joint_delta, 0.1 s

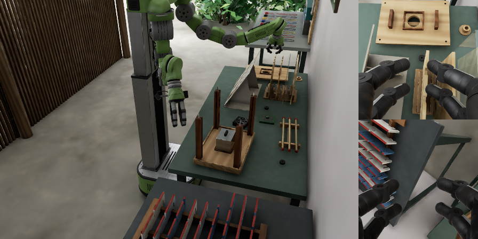R joints 62 -13 74 69 141 117 -39, 330 -665 353, 27 -51 -82, -39 72 -57, 46, tips 18 -31 147, 18 31 147, -18 31 147, -18 -31 147. L joints 8 46 14 56 89 141 -75, 636 417 319, -7 56 -83, 100 4 -5, 20, tips 18 18 147, 18 -18 147, -18 -18 146, -18 18 147. Torso joints 739. Base. Camera 726 -1720 1085, -30 79 -54, 94 33 -4

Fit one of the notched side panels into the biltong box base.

R500500500500500500500499t500500500i500500500m500500500r500500500 L515504495508592520497500t500500500i500501500m500500500r500500500 B500500500
